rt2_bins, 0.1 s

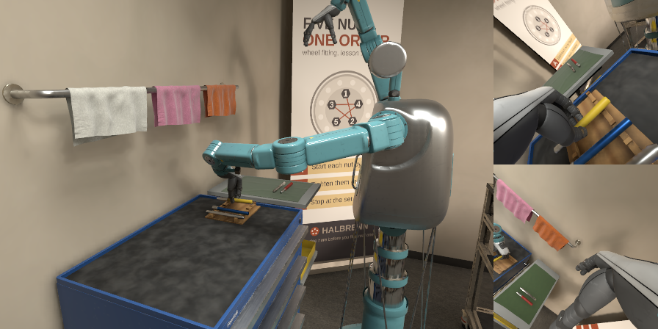R 338 -78 1595, 0 0 -100, 100 0 0, 96, tips 15 -12 123, 21 106 124, 4 106 125. L 543 288 1016, 0 0 -100, -5 100 0, 9, tips 15 -34 124, 22 -59 125, 4 -59 126. Base. Camera -27 1288 1439, 44 -86 -24, -89 -46 -1

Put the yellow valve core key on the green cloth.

0 128 128 128 128 128 128 0 128 128 128 128 128 128 128 128 128 128 123 133 128 128 134 255 128 128 128 128 128 128 128 128 128 128 128 128
